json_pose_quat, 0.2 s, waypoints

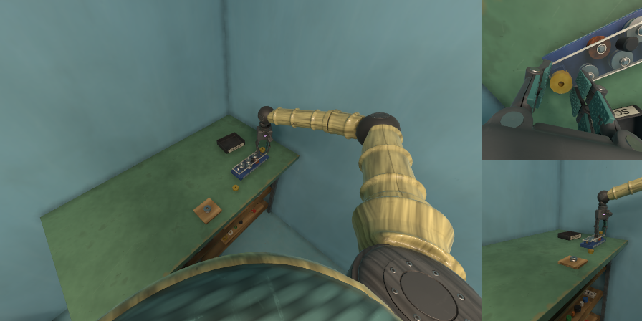R 834 -454 74, 0 1 -100, 33 95 1, 41. Base. Camera 125 -31 843, 63 -26 -73, -37 -93 0
{"arm": {"position": [0.834, -0.454, 0.074], "rotation": [0.001, -0.165, -0.986, -0.003], "gripper": 0.041}, "base": [0.000, 0.000, 0.000]}

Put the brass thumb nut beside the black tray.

{"arm": {"position": [0.835, -0.454, 0.074], "rotation": [0.000, -0.379, -0.925, -0.003]}}
